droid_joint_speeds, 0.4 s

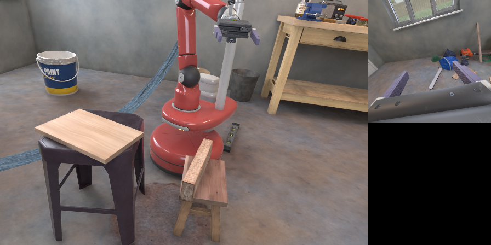R joints -70 -20 -7 123 -89 26 -87, 357 352 840, 77 59 -23, 61 -79 -1, 110. Torso joints 128. Camera 1089 641 935, -75 -47 -47, -57 82 10

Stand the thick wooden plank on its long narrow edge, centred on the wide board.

[0.07, 0.05, 0.06, 0.18, -0.18, 0.10, 0.26, 0.00, 0.000]
